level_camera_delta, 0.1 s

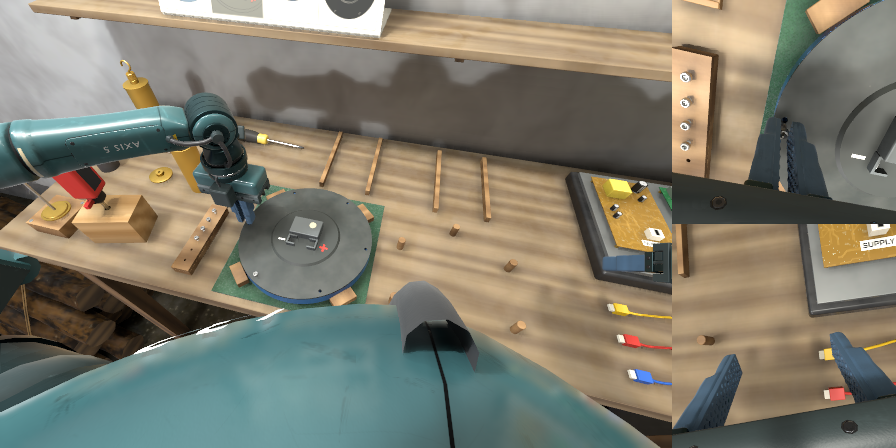R 446 383 209, 8 87 49, 99 0 -15, 76. L -176 457 364, -1 100 -1, 97 0 -25, 8. Base. Head 14 53. Camera 516, 0 80 60, 100 0 0

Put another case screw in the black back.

R500500500 L501504502500500500492 B500500500
